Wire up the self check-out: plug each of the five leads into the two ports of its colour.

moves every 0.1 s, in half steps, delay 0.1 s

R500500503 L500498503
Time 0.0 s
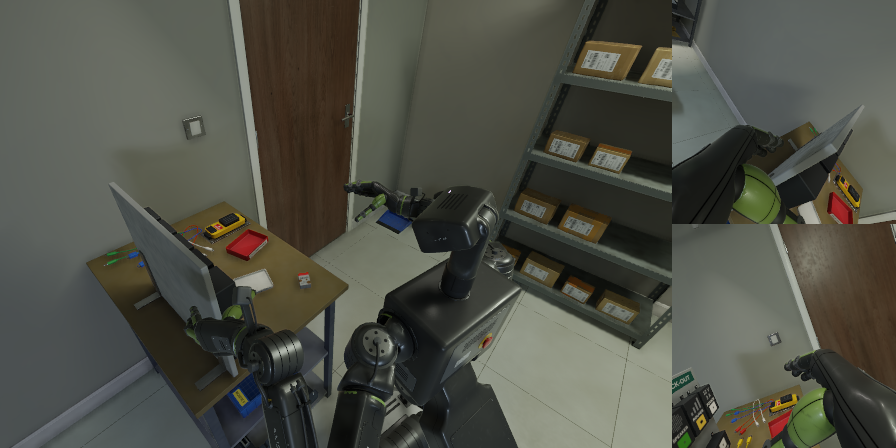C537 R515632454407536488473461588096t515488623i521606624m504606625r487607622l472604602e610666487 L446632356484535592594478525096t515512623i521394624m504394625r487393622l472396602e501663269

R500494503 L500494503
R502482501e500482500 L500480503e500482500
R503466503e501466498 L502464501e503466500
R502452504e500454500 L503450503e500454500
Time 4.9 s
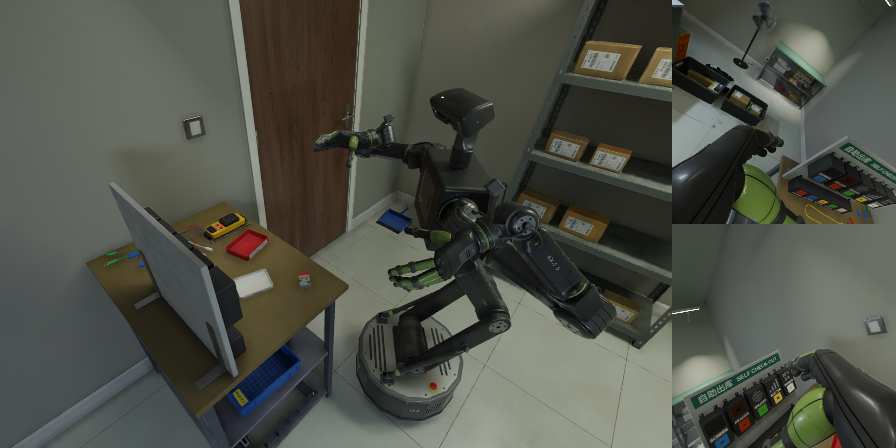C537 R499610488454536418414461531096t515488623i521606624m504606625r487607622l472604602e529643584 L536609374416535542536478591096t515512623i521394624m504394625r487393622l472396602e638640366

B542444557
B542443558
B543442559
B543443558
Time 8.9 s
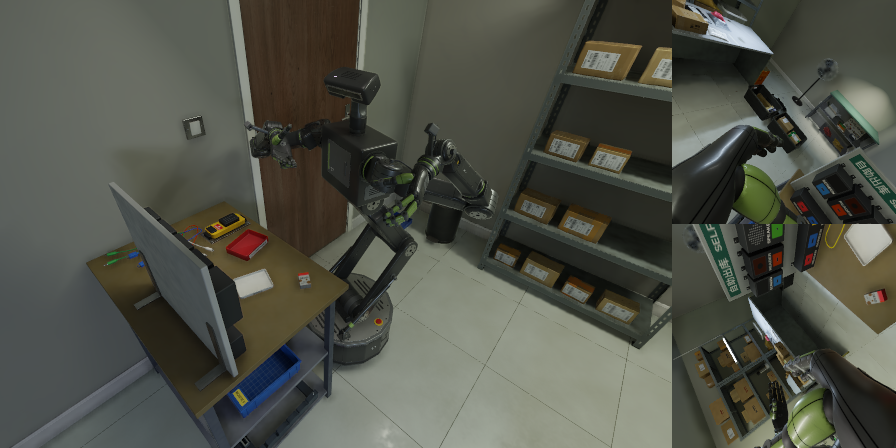C537 R462606501547442434504576436096t515488623i521606624m504606625r487607622l472604602e416658606 L530609422407535490481478596096t515512623i521394624m504394625r487393622l472396602e621640471

R439456525507470361500e518526528
R420464522505470357500e520526529
R403478521503472358500e521526528
R388496520501472356500
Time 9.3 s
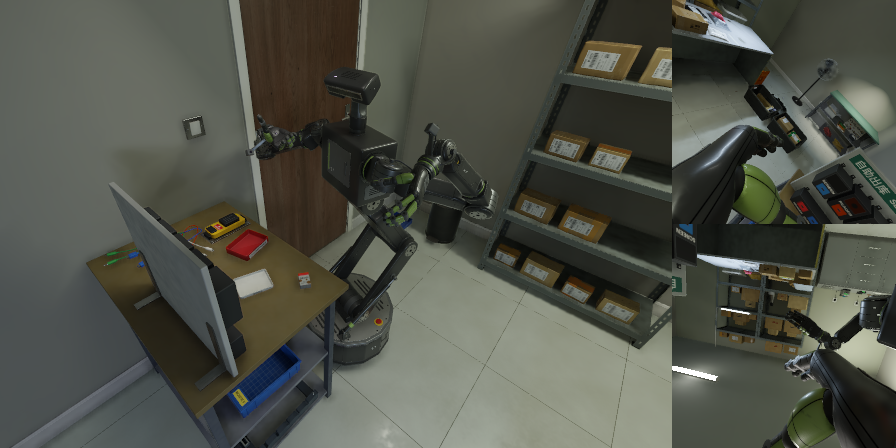C537 R448597506488426434580533450096t515488623i521606624m504606625r487607622l472604602e420663612 L530609422407535490481478596096t515512623i521394624m504394625r487393622l472396602e621640471

R380514518498474357500
R377534518494478358500
R376554520490482360500e523518526
R380572521487486363500e521516528
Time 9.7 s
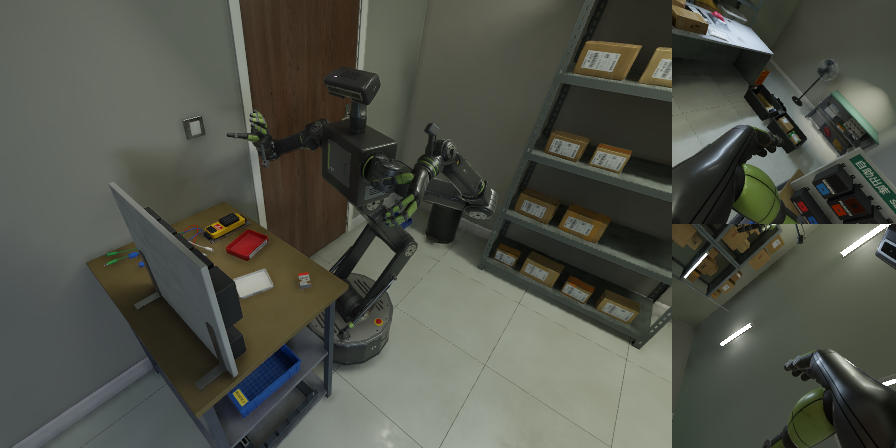C537 R422601509441468426574442466096t515488623i521606624m504606625r487607622l472604602e424668618 L530609422407535490481478596096t515512623i521394624m504394625r487393622l472396602e621640471

R393586524484492371500e520512526
R405602525483500375500e519510524
R418610528482504380500e519508524
R434612531483508388500e519506521
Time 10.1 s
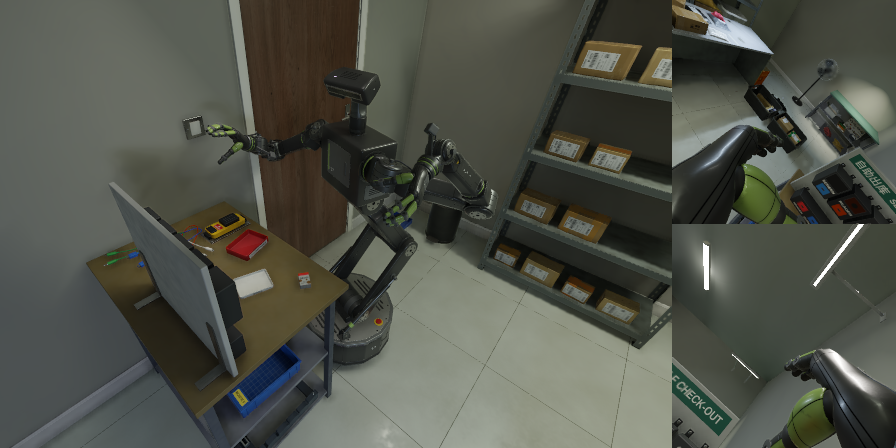C537 R398621513442522422493403478096t515488623i521606624m504606625r487607622l472604602e429670624 L530609422407535490481478596096t515512623i521394624m504394625r487393622l472396602e621641471

R449612531485514398500e516506518
R463610532488518407500e515504517
R475604534489520416500e512502517
R485594534491520426500e510500516
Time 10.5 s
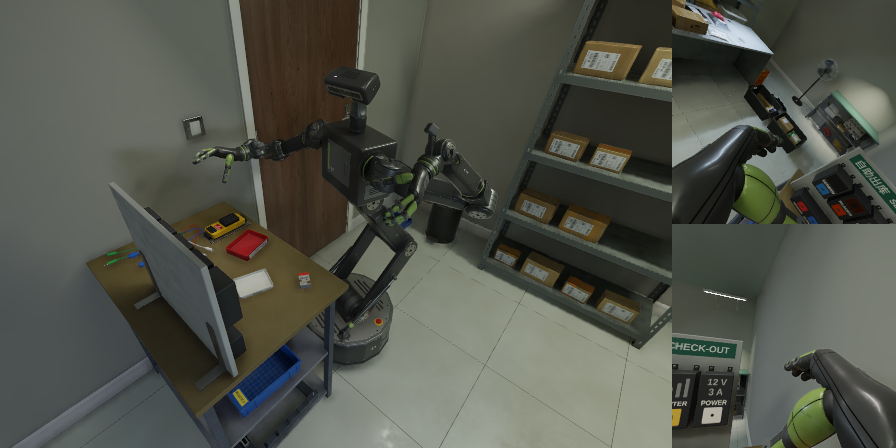C537 R387647520464550421425434492096t515488623i521606624m504606625r487607622l472604602e433672629 L530609422407535490481478596096t515512623i521394624m504394625r487393622l472396602e621640471

R493586533493520435500e510500513
R499574530496518445500e510500510
R503562525497516453500e508500509
R505546519499514463500e505500507
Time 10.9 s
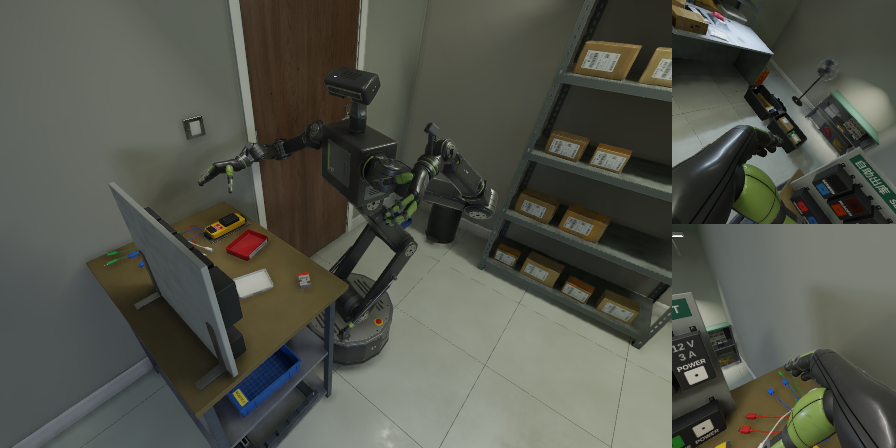C537 R386666527481560422403478507096t515488623i521606624m504606625r487607622l472604602e435672632 L530609422407535490481478596096t515512623i521394624m504394625r487393622l472396602e621640471

R505536517500512472500e502500504
R504522511501508483500
R501512506501504493500
R499502502500500497500
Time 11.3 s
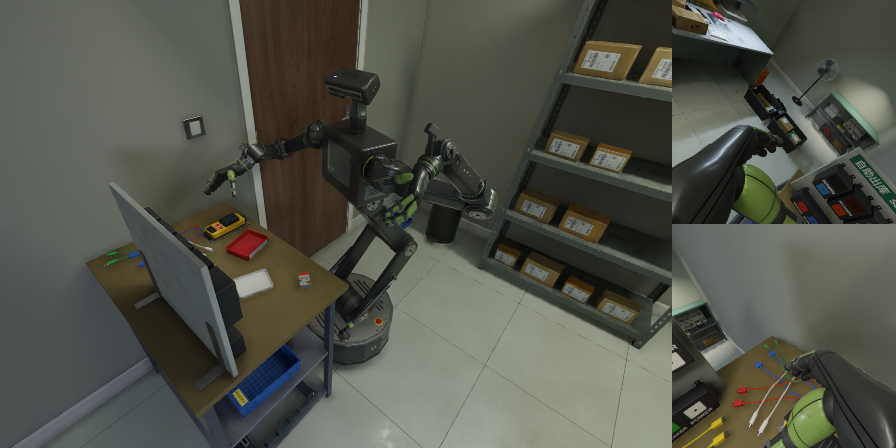C537 R388674531487563423401500516096t515488623i521606624m504606625r487607622l472604602e436672633 L530609422407535490481478596096t515512623i521394624m504394625r487393622l472396602e621641471

hold
hold
hold
hold
Re504508495
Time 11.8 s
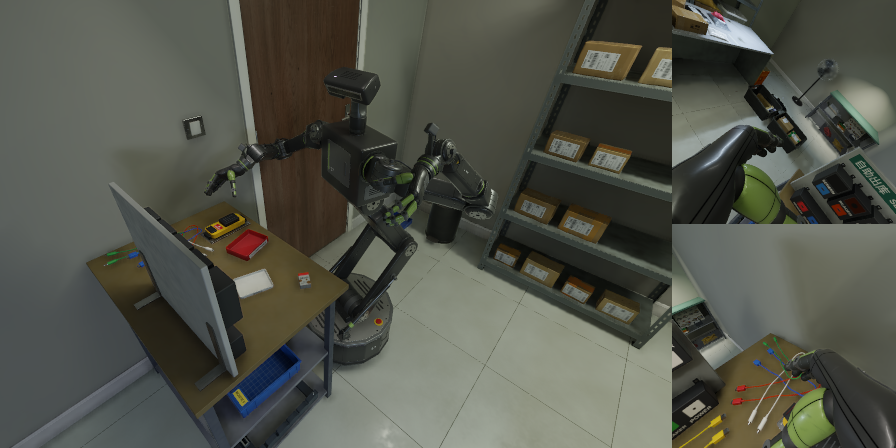C537 R388675531488563423401501516096t515488623i521606624m504606625r487607622l472604602e436672633 L530609422407535490481478596096t515512623i521394624m504394625r487393622l472396602e621640471

Re512532482
Re522554469
R500502500e526562459
Re528562453
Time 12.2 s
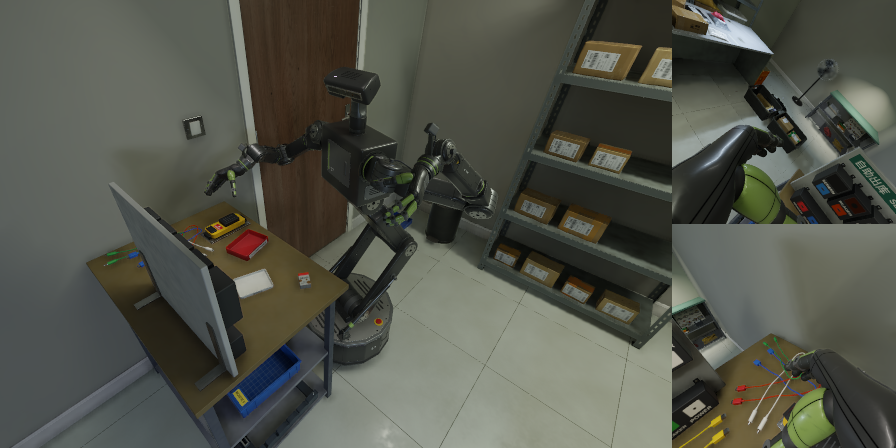C537 R388675531488563423401501516096t515488623i521606624m504606625r487607622l472604602e439678630 L530609422407535490481478596096t515512623i521394624m504394625r487393622l472396602e621640471

Re530560447
Re531556443
Re532554438
Re528544443
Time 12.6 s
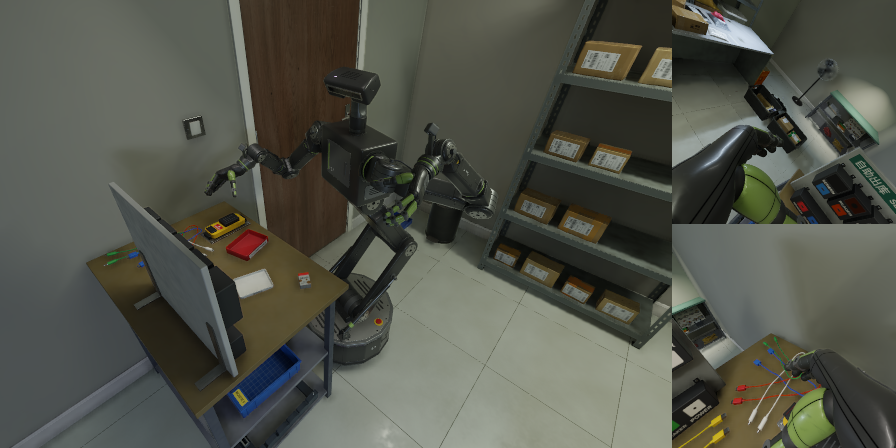C537 R388675531488563423401501516096t515488623i521606624m504606625r487607622l472604602e445691619 L530609422407535490481478596096t515512623i521394624m504394625r487393622l472396602e621640471

hold
hold
hold
hold
B503494503
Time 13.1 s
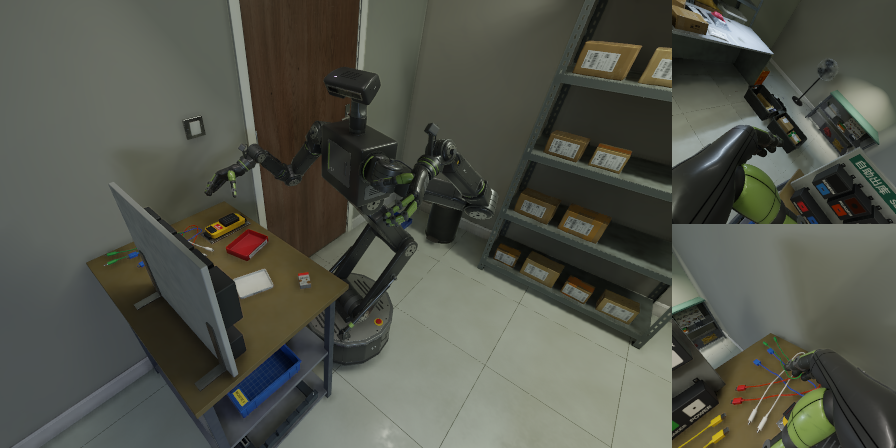C537 R388675531488563423401501516096t515488623i521606624m504606625r487607622l472604602e449696612 L530609422407535490481478596096t515512623i521394624m504394625r487393622l472396602e621640471

B510481507
B517467512
R485508509 B521459515
B521460516
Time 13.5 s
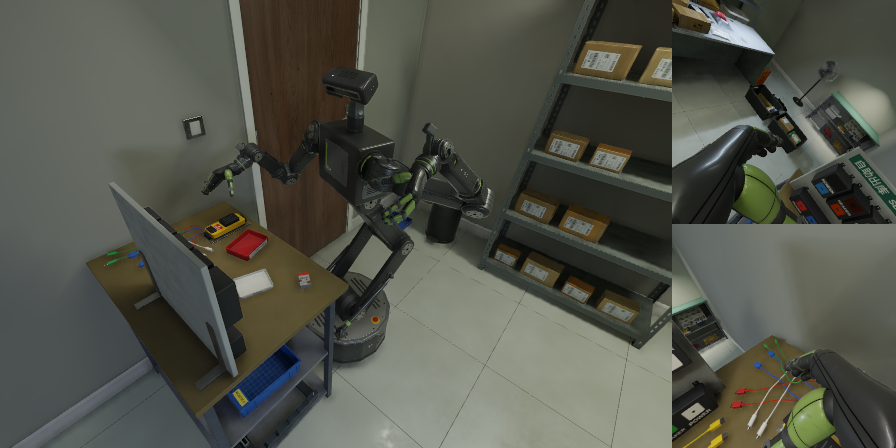C537 R385674531489563423401500515096t515488623i521606624m504606625r487607622l472604602e441696615 L529610424407534489480477595096t515512623i521394624m504394625r487393622l472396602e616640476

B517468513
B509484506
hold
hold
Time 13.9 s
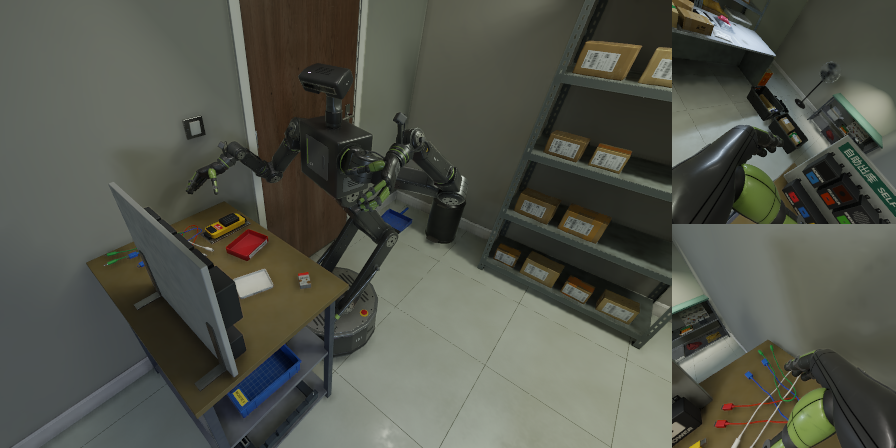C537 R367676536493562422401502511096t515488623i521606624m504606625r487607622l472604602e425696619 L514608436408536485476479595096t515512623i521394624m504394625r487393622l472396602e605640488

hold
hold
hold
hold
